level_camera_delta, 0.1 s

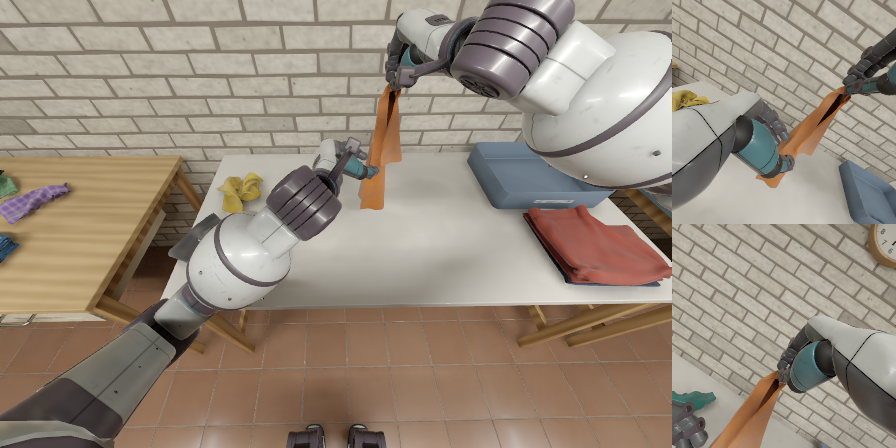R 120 201 524, -11 82 56, -15 -57 80, 0, tips 22 53 151, 29 70 153, 7 67 152. L 67 345 442, 74 49 46, 53 0 -85, 27, tips 22 -34 153, 30 -82 154, 6 -82 155. Base. Head 0 52. Camera 1484, 0 79 62, 100 0 0

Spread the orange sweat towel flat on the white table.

R500501500500500500500t503524489i500481492m500495498 L511505511500496500501t499500500i500500500m500500500 B500500500 E500500
